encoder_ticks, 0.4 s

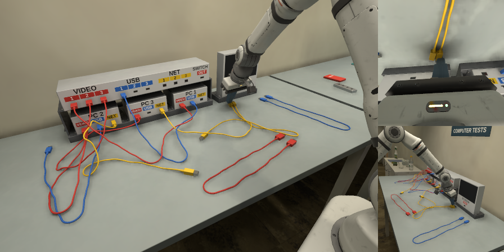R joints 27 36 98 10 23 -20, 644 -282 28, 39 -12 -91, 28 96 -1, 0. Torso joints 405. Camera 141 381 412, 65 -55 -53, -67 -74 -5
2357,2453,3161,2167,2310,1821,0,405

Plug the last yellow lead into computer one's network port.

2319,2434,3202,2134,2287,1885,0,404
